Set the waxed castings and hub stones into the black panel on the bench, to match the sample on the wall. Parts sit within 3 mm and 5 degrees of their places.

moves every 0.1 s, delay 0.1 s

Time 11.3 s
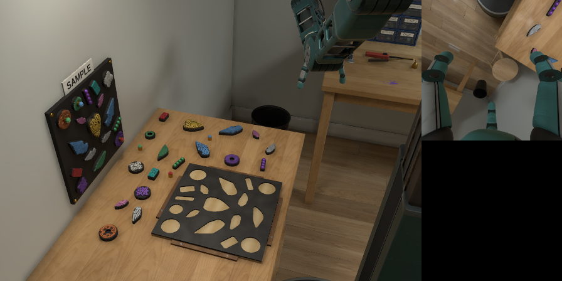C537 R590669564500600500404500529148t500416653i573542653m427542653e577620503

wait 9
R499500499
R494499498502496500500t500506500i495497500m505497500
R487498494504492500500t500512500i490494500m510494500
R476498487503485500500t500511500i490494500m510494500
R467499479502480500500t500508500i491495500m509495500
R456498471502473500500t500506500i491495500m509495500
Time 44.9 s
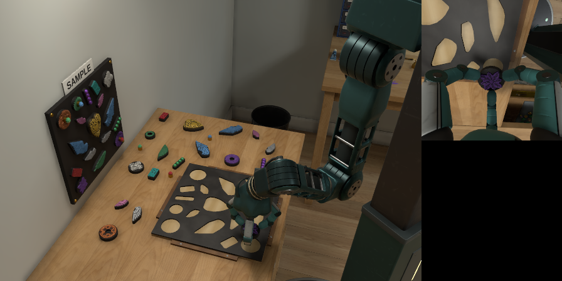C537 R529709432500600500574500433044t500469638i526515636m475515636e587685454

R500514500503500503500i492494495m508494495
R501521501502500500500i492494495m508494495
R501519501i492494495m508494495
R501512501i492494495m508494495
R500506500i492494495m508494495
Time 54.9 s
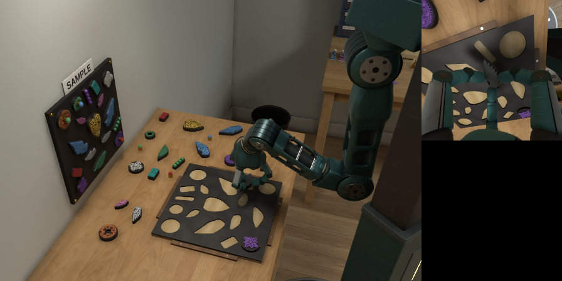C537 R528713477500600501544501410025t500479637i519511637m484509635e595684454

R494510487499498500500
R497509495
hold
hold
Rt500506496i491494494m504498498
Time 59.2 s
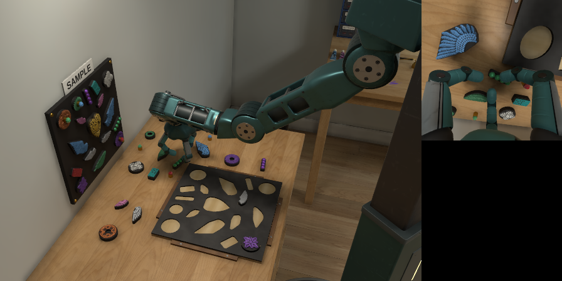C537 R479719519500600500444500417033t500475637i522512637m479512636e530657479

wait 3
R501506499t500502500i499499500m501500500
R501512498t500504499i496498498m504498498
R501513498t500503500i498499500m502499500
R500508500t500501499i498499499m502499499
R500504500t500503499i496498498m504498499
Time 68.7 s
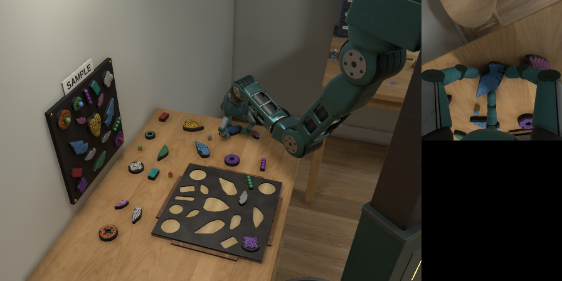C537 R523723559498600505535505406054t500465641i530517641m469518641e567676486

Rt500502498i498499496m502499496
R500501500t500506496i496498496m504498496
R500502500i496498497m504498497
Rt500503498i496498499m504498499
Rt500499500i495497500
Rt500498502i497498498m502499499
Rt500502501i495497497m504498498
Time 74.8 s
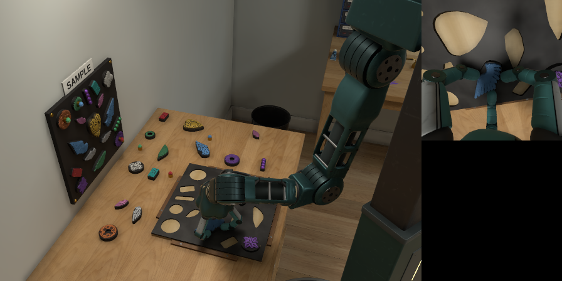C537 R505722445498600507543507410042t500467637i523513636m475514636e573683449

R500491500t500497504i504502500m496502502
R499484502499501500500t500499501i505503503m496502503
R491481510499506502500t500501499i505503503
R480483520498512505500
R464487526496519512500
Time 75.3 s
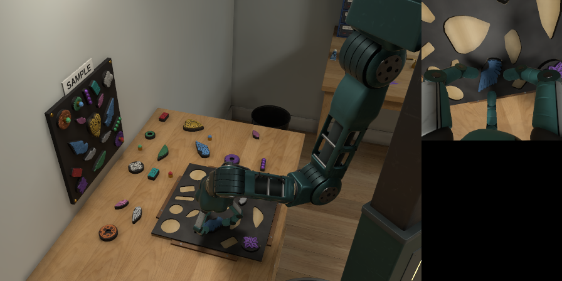C537 R504716446497600506540507409051t500465640i528516638m471517639e571683448

R451491528494524519500
R444492529492529523500
R444492531490532525500
R449493534489535524500
R455494536487537522500
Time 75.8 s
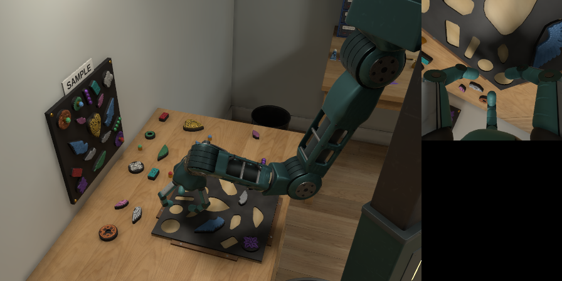C537 R479711460467594501496500400051t500466639i530517639m471517639e559679451

R462495537485538519500
R468496537483538517500
R476497536481538514500
R482498536480539512500
R486498534479539510500
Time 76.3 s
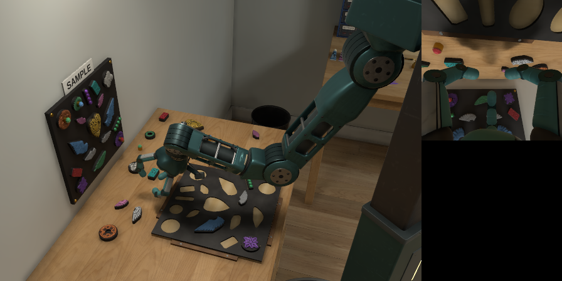C537 R459708478442581508441464428051t500466639i530517639m471517639e546674457

R489499532478539508500
R491499530477538507500
R492499530477538507500
R493499528477538507500
R493500526476538508500
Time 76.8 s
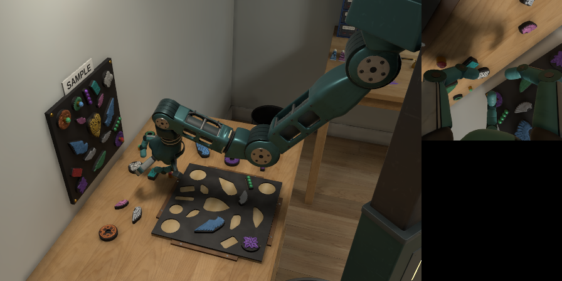C537 R453708495440577519421439499051t500466639i530517639m471517639e537666468

R494500525476538508500
R495500524477538507500
R496500522477538506500
R497501520476538505500
R501502518476538503500
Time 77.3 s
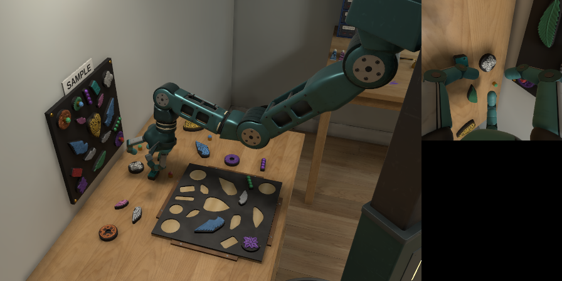C537 R450708508446580526453446570051t500466639i530517639m471517639e533660479

R503502516477538501500
R507503513477539499500
R510503511477539497500
R514505508478539495500
R517506505479539492500
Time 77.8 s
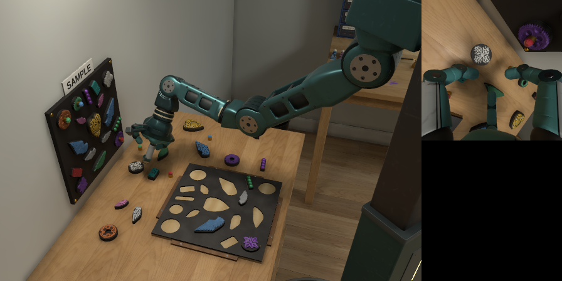C537 R453710515464590522515482597051t500466639i530517639m471517639e534657486

R520507503480539490500
R520506502482539489500
R517505505485541490500
R512504509489543492500
R507503514492544494500
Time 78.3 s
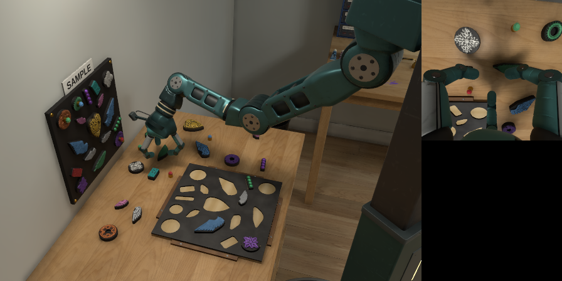C537 R463713517491599506574503567051t500466639i530517639m471517639e536658489

R503502517495544496500
R500502519497542498500
R498503518499537499500
R499506516500530500500
R499508512501522500500
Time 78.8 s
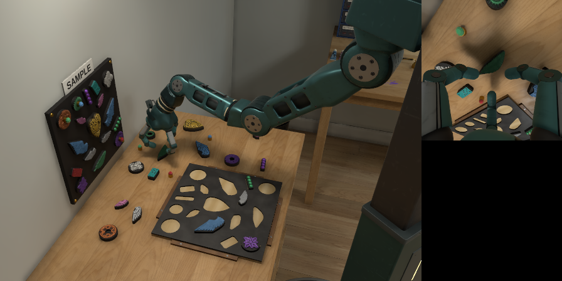C537 R464714526500600500600500499051t500466639i530517639m471517639e537659489

R500511506500513500500
R499509502
hold
R500501500501500500500
hold
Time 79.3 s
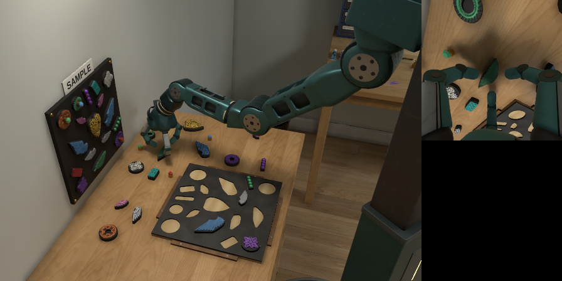C537 R464718529499600500597500477051t500466639i530517639m471517639e536658489

hold
hold
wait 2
R500504499t500505498i495497498m504498498
R499507498
R499509498m503498498
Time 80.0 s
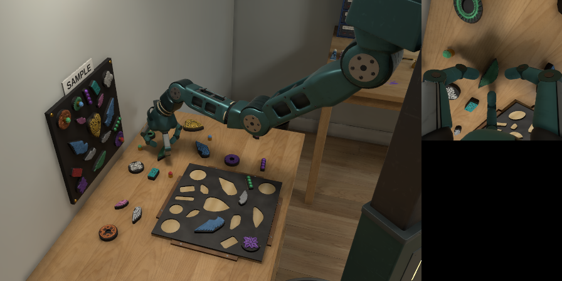C537 R464719529499600500597501477049t500468638i529517638m471516639e537659489

R499509500500501500500t500499500i498499499m499500499
R500508501t500499499i496498498m501499498
R500506500t500498500i499500500m501499500
R500504500t500500499i499500500m503498500
Rt500502500i501501500m501500500
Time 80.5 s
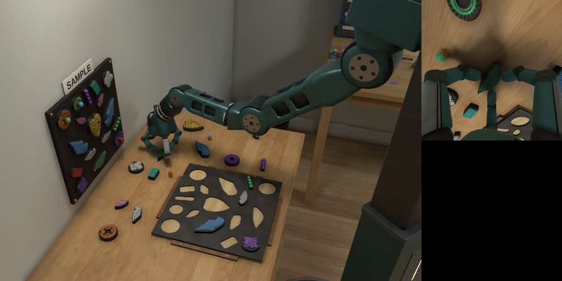C537 R464723529500600500597500476041t500470636i523513636m475515636e536658489

Ri501501500
hold
Rt500503500i498499500m502499500
Rt500505500i496498500m504498500
R500501500
Rt500504500i496498500m504498500
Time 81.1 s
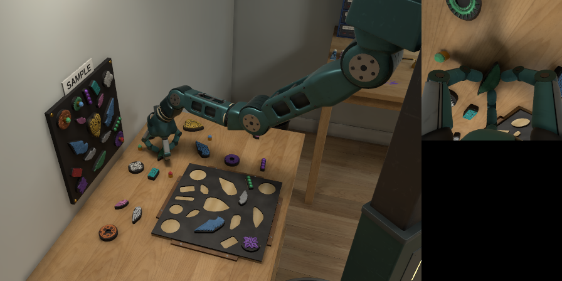C537 R464724529499600500597501476036t500474636i523513636m477513636e536658489

R500501500i496498500m504498500
Rt500499500i499500500m501499500
Rt500501498i496498497m504498497
Rt500503497i494496495m506496495
Rt500505497i493496495m507496495
Ri494497497m506496497
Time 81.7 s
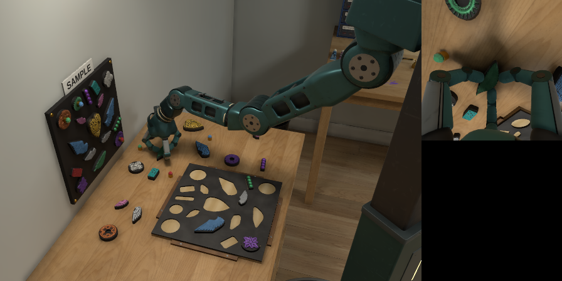C537 R464724529499600500597501476030t500476636i519511635m481511636e536658489

R500499500m505497497
R500492500
R501483500m505496497
R504471496500499500500
R511466490
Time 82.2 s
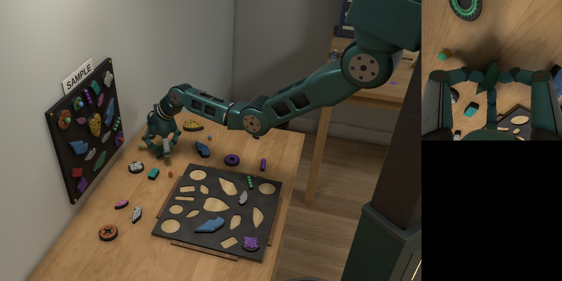C537 R464721529499600500597501476029t500475636i519511635m481511635e536659488

R525472478500497500500
R540483466500496499500
R550493457499495499500i496496497m505496497
R552498455499495499500i496496497m504496497
R552501454499495499500i496496497m504496497
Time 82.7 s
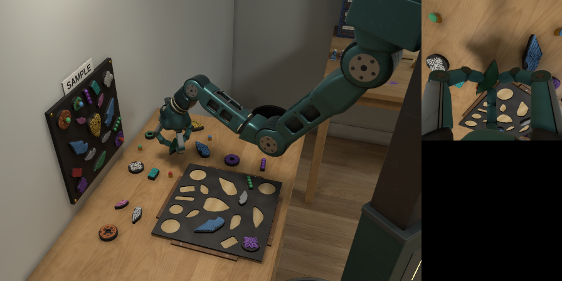C537 R478709516499600501598501481029t500475636i519511635m481511635e550672479

R552501454499495499500i496496497m504496497
R552501454499495499500i496496497m504495497
R553501454499495499500i496496497m504495497
R549501457499495499500i496496497m504495497
R544501461499496499500i497495497m504495497
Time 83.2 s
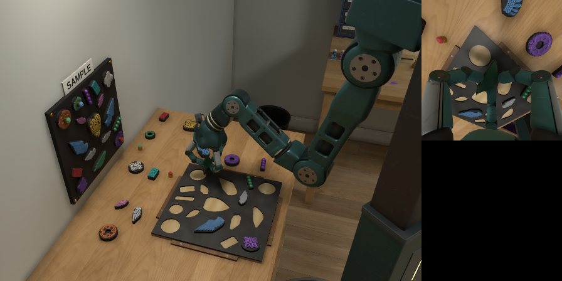C537 R505709494498600501599502490029t500475636i518511635m481511635e574683463

R536501468500496499500i497495497m504495497
R528501476i497495497m504495497
R518500484499498499500i497495497m504495497
R510500490i497495497m503495497
R504500495i497495497m503495497
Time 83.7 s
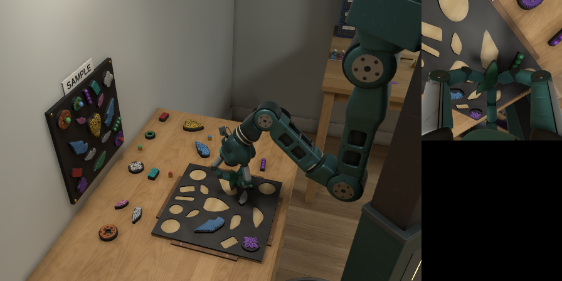C537 R522709479499600501600501495029t500475636i518511635m481511635e592684453

R502501499i497495497m503495497
Rt500506496i497495497m503495497
Ri497495497m503495497
Ri497495498m503495498
Rt500506497i498495498m503495497 B492500500
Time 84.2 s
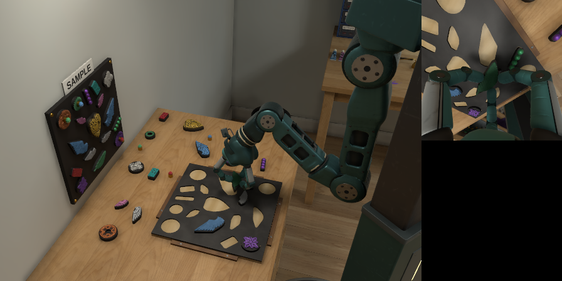C537 R523709478499600500600501496029t500475636i518511635m481511635e593684452

Ri498495498m503494497 B477500500
Ri498495498m503494498 B461500499
Ri498495498m503494498 B451500499
Ri498495498m503494498 B450500499
Ri498495498m503494497 B457500499
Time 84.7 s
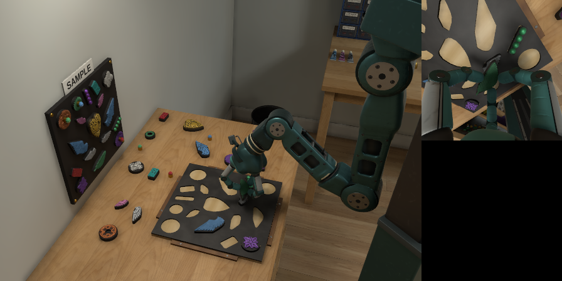C537 R530710467500600500600500496029t500475636i518511636m481511636e600684441

Ri498495498m502494497 B472500499
Ri498495498m502494497
Ri498495498m502494497
Ri498495498m502494497
Ri499495498m502494497
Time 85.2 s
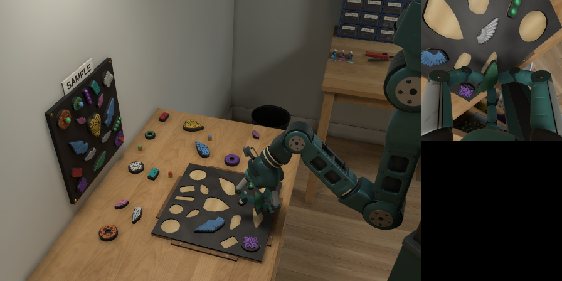C537 R538709457499600500600501495029t500475636i518511636m481511636e607684431

Ri499495498m502494497
R501499498i499495498m502494497
Ri499495498m502494497
Ri499495498m502494497
Ri499495498m502494497
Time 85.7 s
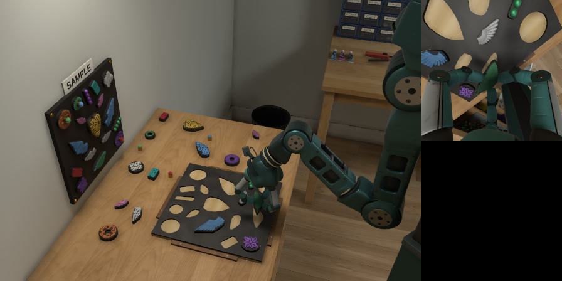C537 R538709457499600500600501495029t500475636i519511636m481511636e607684431

Ri499495498m502494497
Ri499495498m502494497
R500504499i499495498m502494498
R500509499i499495498m502494498
R500515499500499500500i499495498m502494498
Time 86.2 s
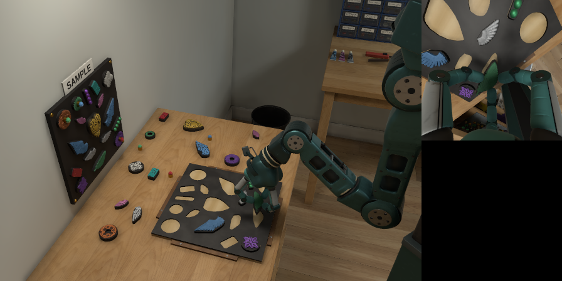C537 R537710457499600500600501495029t500475636i519511636m481511635e607684431

R500518499t500507496i499495498m502494497
R500515499i499495498m502494497
R500510500t500506497i499495498m502494497
Ri498495498m502494497
R500502500i498495498m502494498
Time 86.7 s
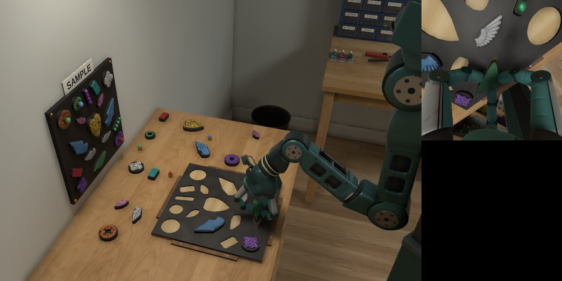C537 R537717456500600500600500496029t500475636i519511636m481511636e611684429

R500500500i499495498m502494498
Ri499495498m502494498
Rt500507496i499495498m502494497
Ri499494498m502494497
Rt500506497i498494498m502494497
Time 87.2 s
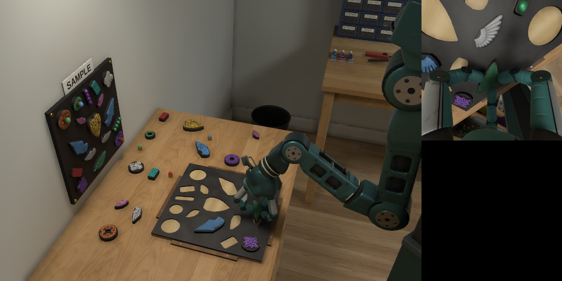C537 R537717456499600500600501496029t500475636i519511636m481511636e611684429

Ri498494498m502494498
Ri499494498m502494498
Rt500507496i499494497m502494497
Ri499494497m502494497
R501503500502499497500t500506497i499494498m502494498
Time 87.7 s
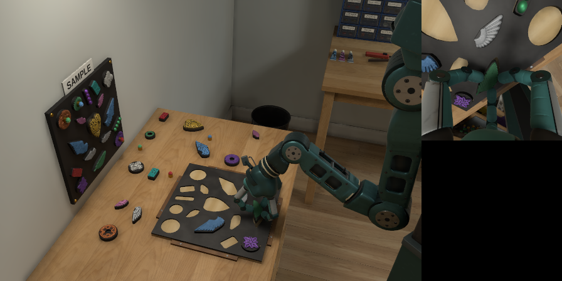C537 R537717456499600500600501496029t500475636i519511635m481511636e611684429

R502506500504498493500i499494498m502494497
R501508499504498494500i499494498m502494497
R500508500502499497500t500507496i499494498m502494497
R500507500i499494498m502494497
R501505500t500506496i499494498m502494497
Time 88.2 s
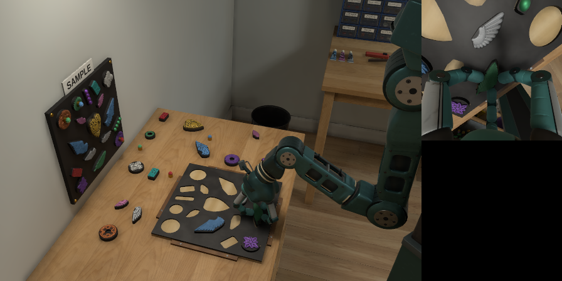C537 R538721456506600505600494498029t500475636i519511635m481511635e610684430

R501503500t500506497i498494498m502494498
Ri498494498m502494498
Ri498494498m502494498
Ri498494498m503494498
Ri498494498m503494498
